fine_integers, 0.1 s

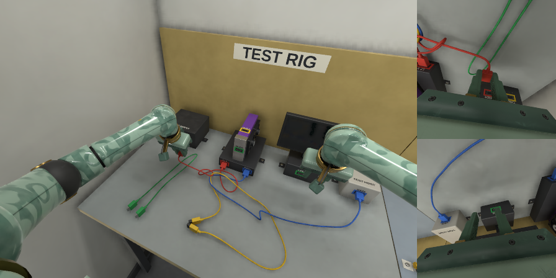R 614 -92 118, 36 0 -93, 1 100 1, 36. L 575 360 65, 33 0 -94, -3 100 -1, 20. Base. Head 25 41. Camera 137 37 598, 68 32 -66, 43 -90 0
61432,-9235,11776,169,27726,93,3575,57477,35991,6460,-432,28043,-16,1981,0,0,0,4433,7176

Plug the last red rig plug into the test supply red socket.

61436,-9269,11768,170,27729,93,3575,59661,38066,5795,-139,28015,40,0,-4,11,-1,4430,7178
